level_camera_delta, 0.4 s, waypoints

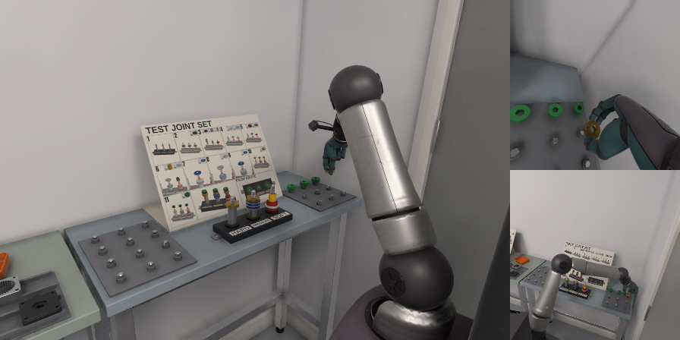R 273 356 1089, 0 100 0, 1 0 100, 29, tips 15 25 124, 24 68 125, 6 68 125, -10 41 58, -21 40 53. Base. Camera 428, 1 32 95, 100 -3 0

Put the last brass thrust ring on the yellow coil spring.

R438445438500478500486t501511497i499494499m500495498r500501498l500500500 B500500500
